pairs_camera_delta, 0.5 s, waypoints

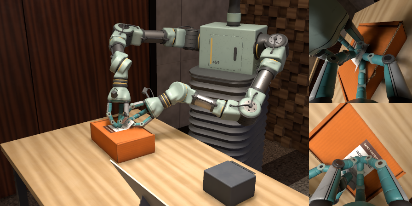R -146 86 1437, -5 100 -4, -79 -1 61, 0, tips 0 -8 146, 7 3 146, -6 3 144. L -103 71 1459, -88 48 -2, -2 1 100, 15, tips 0 14 142, 19 -11 146, -11 -1 142. Base. Camera 657, -1 -94 -34

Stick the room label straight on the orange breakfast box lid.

R: position x=+0 y=+8 z=+3 rotation rx=+0.4 ry=+0.0 rz=-0.2 grip=+35 thumb thumb_x=+0 thumb_y=+29 thumb_z=-20 index index_x=-33 index_y=-18 index_z=-31 middle middle_x=+30 middle_y=-16 middle_z=-27 | L: position x=+0 y=+0 z=+3 rotation rx=+0.2 ry=+0.2 rz=+0.1 grip=+36 thumb thumb_x=+0 thumb_y=+23 thumb_z=+5 index index_x=-1 index_y=+1 index_z=-1 middle middle_x=-16 middle_y=-15 middle_z=+5 | base forward=+0 left=+0 turn_left=+0.0
